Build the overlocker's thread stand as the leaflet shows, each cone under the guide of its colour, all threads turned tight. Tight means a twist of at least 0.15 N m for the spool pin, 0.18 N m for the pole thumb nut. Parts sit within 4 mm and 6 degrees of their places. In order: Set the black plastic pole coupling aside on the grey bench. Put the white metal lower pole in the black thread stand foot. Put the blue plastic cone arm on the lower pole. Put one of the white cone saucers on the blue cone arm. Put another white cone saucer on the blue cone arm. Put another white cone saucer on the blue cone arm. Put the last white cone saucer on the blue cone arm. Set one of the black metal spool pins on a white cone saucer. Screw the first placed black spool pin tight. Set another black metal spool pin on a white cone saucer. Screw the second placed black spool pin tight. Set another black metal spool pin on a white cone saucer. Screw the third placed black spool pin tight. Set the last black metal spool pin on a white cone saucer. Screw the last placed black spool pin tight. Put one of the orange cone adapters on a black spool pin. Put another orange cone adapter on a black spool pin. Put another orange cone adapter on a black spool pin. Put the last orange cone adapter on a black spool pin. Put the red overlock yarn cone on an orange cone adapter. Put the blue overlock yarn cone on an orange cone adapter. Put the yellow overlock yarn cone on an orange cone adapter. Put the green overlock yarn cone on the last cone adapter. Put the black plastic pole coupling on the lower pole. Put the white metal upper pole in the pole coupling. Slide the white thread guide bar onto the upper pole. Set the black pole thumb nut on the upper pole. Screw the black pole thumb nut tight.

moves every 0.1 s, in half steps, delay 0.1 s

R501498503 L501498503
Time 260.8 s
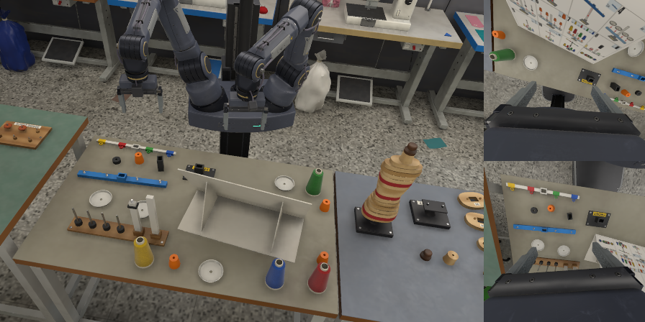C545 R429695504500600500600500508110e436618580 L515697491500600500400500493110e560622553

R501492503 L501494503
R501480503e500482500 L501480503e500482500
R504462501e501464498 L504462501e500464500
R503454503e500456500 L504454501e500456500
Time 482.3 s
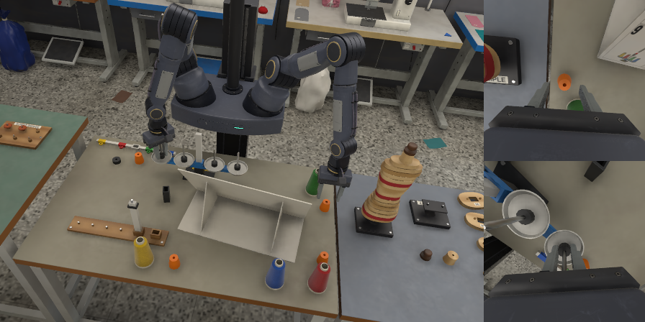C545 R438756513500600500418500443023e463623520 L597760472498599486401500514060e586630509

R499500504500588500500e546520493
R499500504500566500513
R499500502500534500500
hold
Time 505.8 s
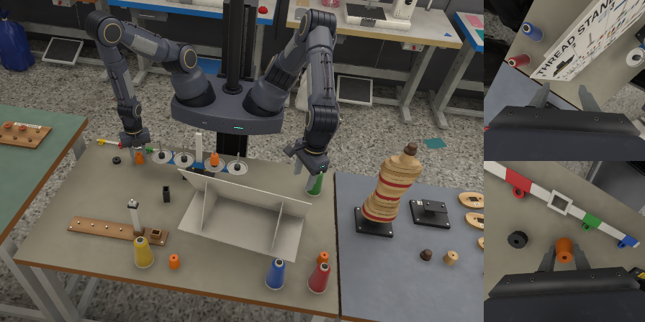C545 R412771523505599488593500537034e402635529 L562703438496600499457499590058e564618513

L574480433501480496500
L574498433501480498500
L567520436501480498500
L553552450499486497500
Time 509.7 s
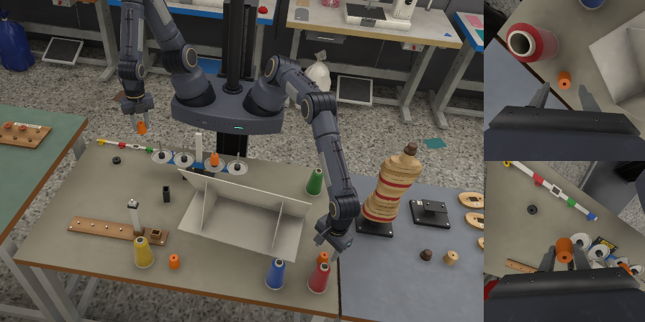C545 R421728520506599488588501548034e419606573 L586760415500600500440500580058e570666483

R550488488498464499500
R555492486498464499500
R560496485500464500500
R561498483500464500500
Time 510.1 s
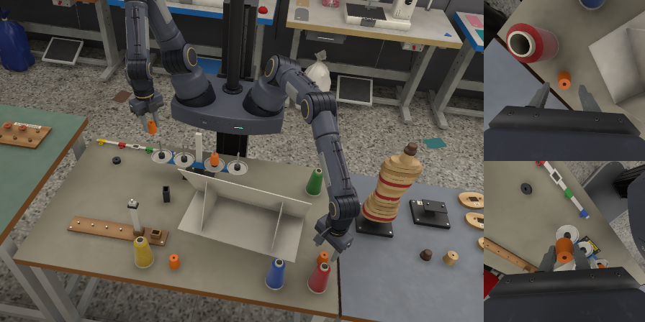C545 R432725517509599490572500570034e420606572 L586760415500600500440500580058e570666483

R562500484500466500500
R564500485501466498500
R562500484499464497500
R560500485498464499500
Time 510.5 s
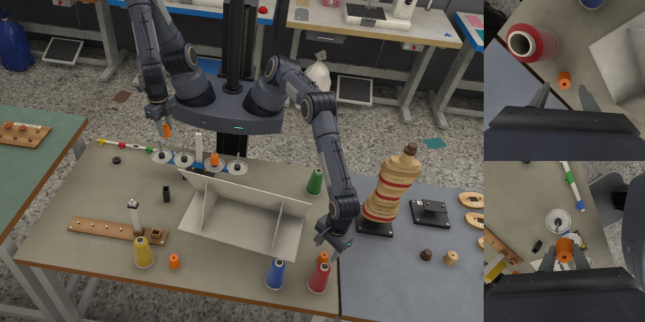C545 R446725514512599493551500586033e420607564 L586760415500600500440500580058e570666483

R557502486500466500500
R547512491500466500500
R530524495498470499500
R516524498498478499500
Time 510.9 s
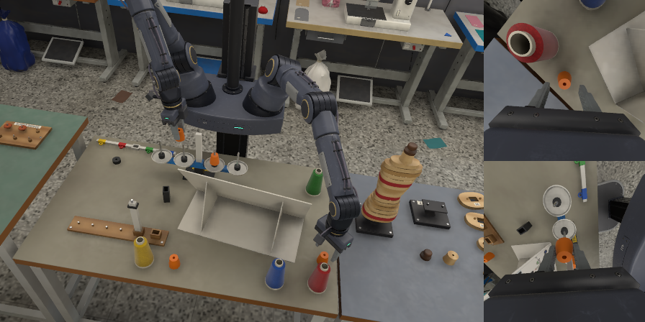C545 R458726510513599497526500597033e421608554 L586760415500600500440500580058e570666483

R504518500501486498500
R499510502
R499502504500498500500
hold
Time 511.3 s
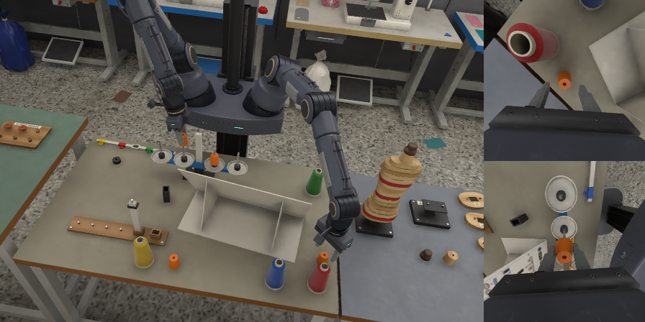C545 R460731510514599498514500599033e421611548 L586760415500600500440500580058e570666483

hold
R499500502
R499504502
R499506502
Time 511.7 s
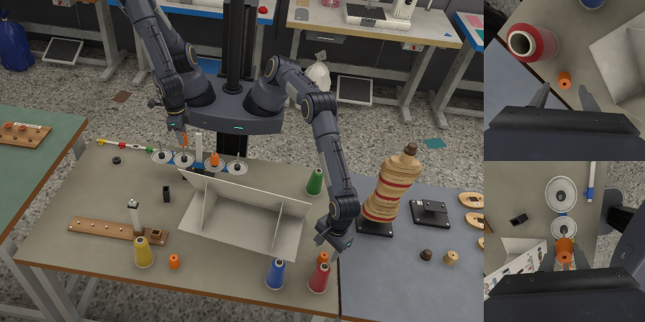C545 R460731510514599498514500599033e422610548 L586760415500600500440500580058e570666483

R499506502
R499506502
R499506502
R499508502
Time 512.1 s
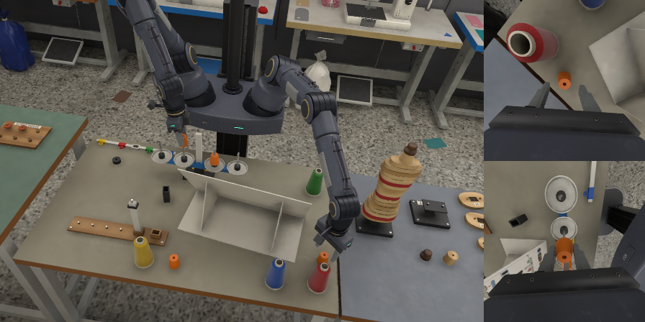C545 R460732510514599498514500599033e422611546 L586760415500600500440500580058e570666483

R499510502
R499512502
R499510502
R499508502
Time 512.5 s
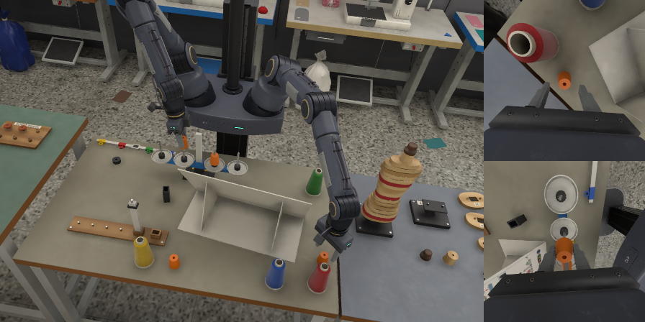C545 R460734510514599498514500599033e422612544 L586760415500600500440500580058e570666483

R501506503
hold
R499498502
hold
